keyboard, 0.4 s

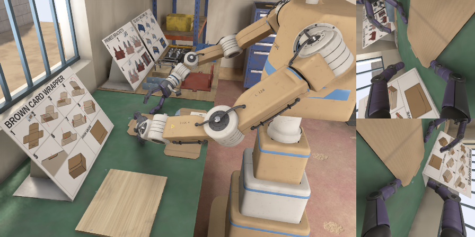R -118 614 1110, -62 45 -64, -30 -89 -34, 57, tips 0 -40 147, 0 34 146. L -150 613 941, -35 45 82, 16 89 -42, 57, tips 0 41 147, 0 -33 147. Base. Camera 664, 1 52 85, 100 -2 0

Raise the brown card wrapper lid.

R> d3 r14 x17 thumb 0 4 -1 L> d3 r13 s1 x19 thumb 0 -5 -2
